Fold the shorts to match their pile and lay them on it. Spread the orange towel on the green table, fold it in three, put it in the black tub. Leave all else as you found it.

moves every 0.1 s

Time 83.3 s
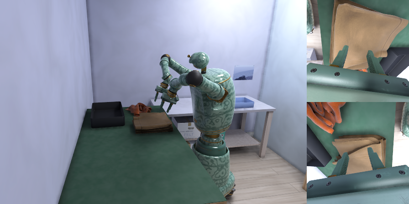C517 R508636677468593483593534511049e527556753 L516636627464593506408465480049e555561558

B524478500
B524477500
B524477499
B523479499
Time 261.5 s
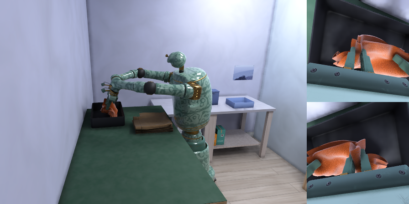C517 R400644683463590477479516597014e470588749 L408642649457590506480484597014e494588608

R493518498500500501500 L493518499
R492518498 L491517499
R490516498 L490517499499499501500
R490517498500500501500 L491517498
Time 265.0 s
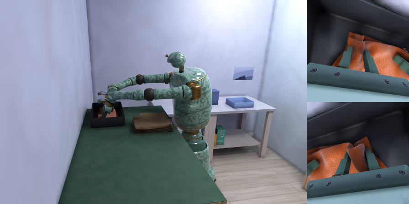C517 R391663683461589478479515597037e469601740 L400661646455589505479484597030e493603620

R499498504 L502501497
R500498504500500500508 L502501498500500500505
R500499504 L501501498
R500499505500500500508 L501501497500500500505
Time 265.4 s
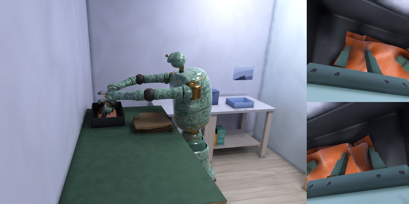C517 R391662685461589477479515597053e469601742 L400662645455589505479484597039e493603619

R499499505 L501501497
R499498504500500500508 L501501497500500500505
R500498505 L501501497
R500499505500500500508 L502500497500500500505
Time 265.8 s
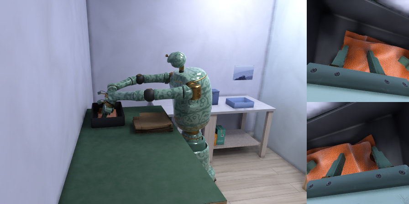C517 R390662687461589477479515597068e469601743 L400662644455589505479484597049e493603617

R500499504 L502500497
R500499503500500500507 L501501497500500500505
R500498504 L501501497
R500499504
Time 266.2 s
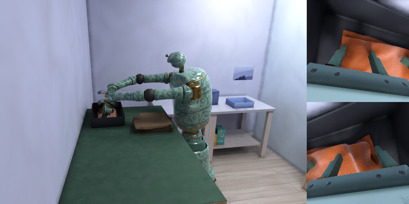C517 R390662689461589477480515597083e469601744 L401662643455589505479484597059e493603615

hold
L500500499
R500499500
hold
R500496500
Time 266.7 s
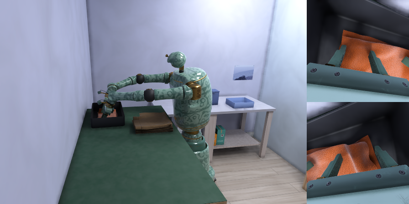C517 R390662690461589477479515597083e469601745 L401662642455589505479484597059e493603615

R499489499
R498485498500500500493
R498484497
R498487495500500500484
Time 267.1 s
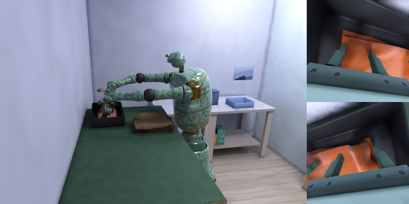C517 R389656689461589477480516597076e469598744 L401662642455589505479484597059e493603615

R498492492
R499496491500500500490
R500498493
R501502495
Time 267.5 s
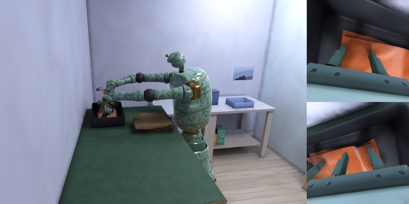C517 R389654686461589477479516597050e469597740 L401662642455589505479484597059e493603615

R501507498
R501511500
R501512501
R500511502500500501504
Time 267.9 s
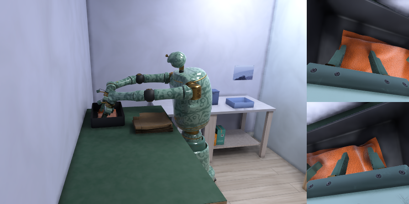C517 R389659685461589477479516597050e469600739 L401662642455589505479485597059e493603615

R500509502
R500507501500500500500
hold
hold
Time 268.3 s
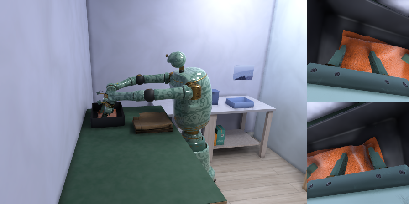C517 R389662686461589477479515597054e469601739 L401662642455589505479485597059e493603615

hold
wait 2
R501500500
hold
R500501501
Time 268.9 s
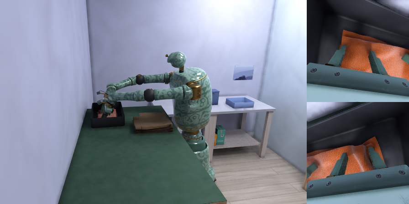C517 R389662686461589477479515597054e469601740 L401662642455589505479484597059e493603615

R500502500
hold
R501501500
R500501501500500500505
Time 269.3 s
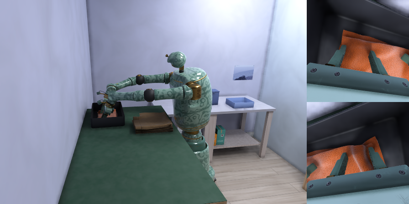C517 R389662686460589477479515597056e469602739 L401662642455589505479484597059e493603615

R500501502
R500501502500500500505
R500501503
R500501504500500500505
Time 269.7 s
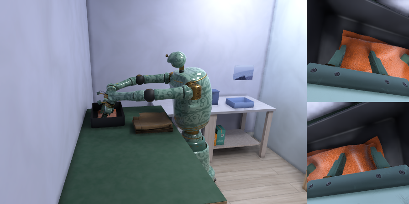C517 R389662687460589477479515597068e469602740 L401662642455589505479484597059e493603615

R499501504
R499501504500500499506
R500501503
R500501503499500500505
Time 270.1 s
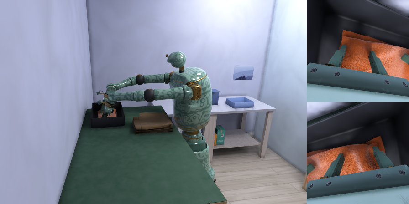C517 R388662688461589477479515597079e469602740 L401662642455589505479484597059e493603615

R500501503
R500502504500501500505
R499502504
hold
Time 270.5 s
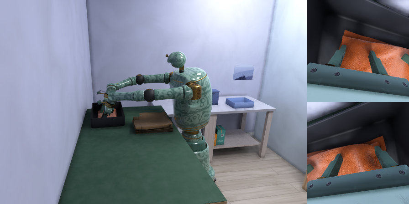C517 R388662689460589478480515597083e469602742 L401662642455589505479484597059e493603615

R500501502
R500501502
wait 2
R501498502 L501497500
R502493502 L502492500
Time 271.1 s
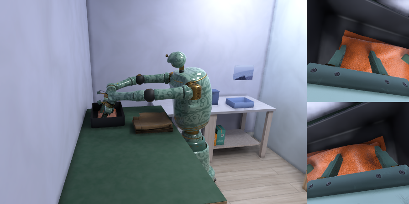C517 R388662689460589478480515597083e469601742 L401662642455589505479484597059e493603615

R503485501 L503485500
R505478501 L505478501500500500503
R508472501500500499500 L507472501500501500503
R511470502501500499500 L509470501500501499506
